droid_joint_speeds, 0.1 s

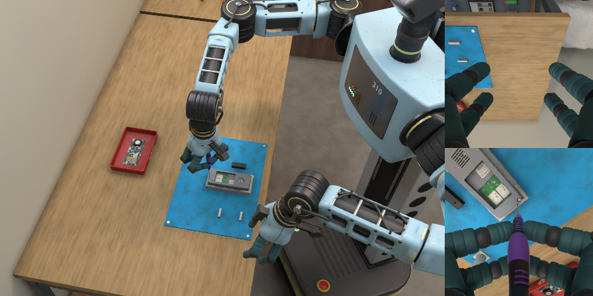R joints 90 23 -93 84 -90 87 -140, 510 -66 86, 1 -1 -100, 94 35 0, 3, tips 18 -10 107, 19 9 108, -19 5 109, -19 -5 109. L joints 123 67 -116 119 96 -69 -69, 479 233 177, 31 -17 -94, 49 87 0, 58, tips 19 37 131, 19 -36 131, -19 -37 131, -19 36 131. Torso joints 660. Base. Camera 707 680 1135, -19 -59 -79, -95 31 0

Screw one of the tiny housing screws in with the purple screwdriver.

[0.00, 0.03, 0.01, 0.04, -0.03, -0.03, -0.25, 1.00, 0.000, 0.000, 0.000, 0.000, 0.000, 0.000, 0.000, 0.000, 0.000, 0.000, 0.000, 0.000, 0.00, 0.00, 0.00, 0.00, 0.00, 0.00, 0.00, 0.48, 0.000, 0.000, 0.000, 0.000, 0.000, 0.000, 0.000, 0.000, 0.000, 0.000, 0.000, 0.000, 0.000, 0.000, 0.000, 0.00]
